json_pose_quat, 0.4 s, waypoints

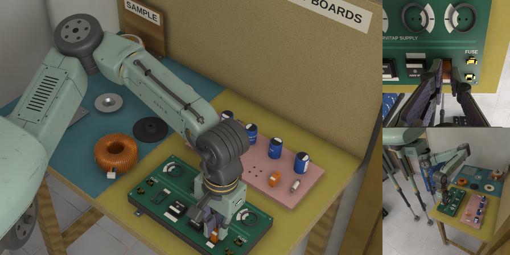R 475 -299 60, 0 0 -100, -21 -98 0, 12. Base. Camera -123 -556 1008, 62 33 -71, 47 -88 0
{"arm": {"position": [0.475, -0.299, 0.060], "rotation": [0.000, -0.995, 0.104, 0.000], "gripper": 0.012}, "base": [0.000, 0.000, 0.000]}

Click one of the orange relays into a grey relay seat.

{"arm": {"position": [0.476, -0.299, 0.043], "gripper": 0.000}}
